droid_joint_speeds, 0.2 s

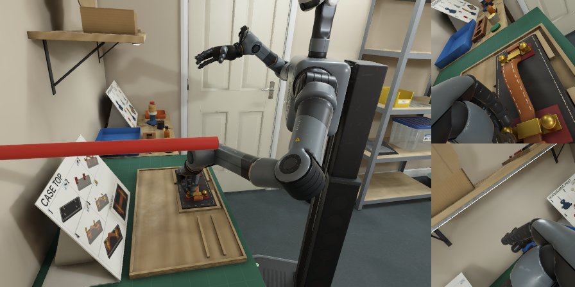R joints 9 81 21 136 -103 52 -75, 459 -119 1330, 35 85 -40, 91 -40 -5, 96, tips 17 -13 122, 29 106 124, 6 107 125, -18 107 121. L joints 6 62 -40 122 48 -44 1, 454 185 875, 0 1 -100, -66 75 1, 9, tips 17 -35 124, 25 -60 124, 6 -60 124, -13 -40 66. Torso joints 753. Base. Camera 218 1036 1440, 15 -91 -38, -98 -19 5

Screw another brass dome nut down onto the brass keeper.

[-0.02, -0.01, 0.02, 0.01, 0.00, 0.01, -0.01, 0.00, 0.000, 0.000, 0.000, 0.000, 0.000, 0.000, 0.000, 0.000, 0.000, 0.000, 0.000, 0.000, 0.91, 0.26, -0.39, -0.44, 2.25, -0.26, -2.68, 1.00, 0.000, 0.000, 0.000, 0.000, 0.000, 0.000, 0.000, 0.000, 0.000, 0.000, 0.000, -0.005, 0.001, 0.000, 0.000, 0.00]
